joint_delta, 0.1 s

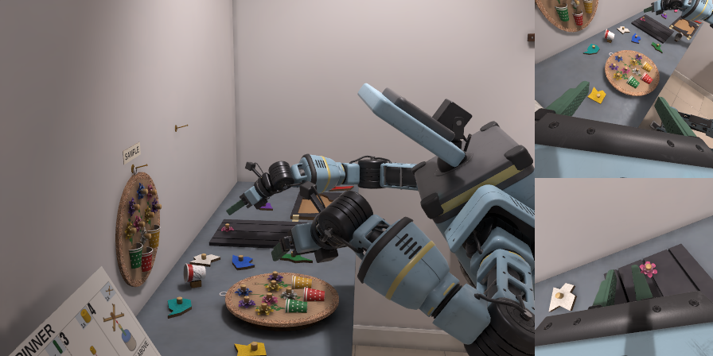R joints 111 47 -75 78 -138 55 51, 770 -377 889, 79 -14 -60, -17 -99 0, 27. L joints 65 82 -3 113 123 -72 151, 465 341 1049, 40 -71 -58, -86 -50 1, 110. Torso joints 306. Base. Camera 352 1472 1506, 16 -95 -26, -99 -16 -1

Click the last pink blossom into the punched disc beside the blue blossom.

R490479504404498458477500 B500500500
